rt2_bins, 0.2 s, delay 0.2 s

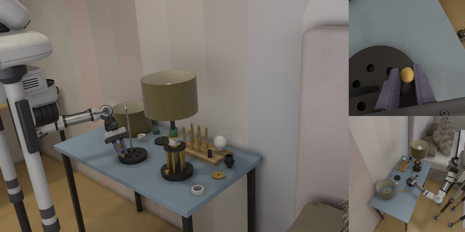R 618 77 52, -9 -56 -82, -99 16 1, 21. Base. Camera -259 -1215 802, 65 67 -35, 69 -72 -8

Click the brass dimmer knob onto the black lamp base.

0 128 129 127 128 128 128 255 128 128 128
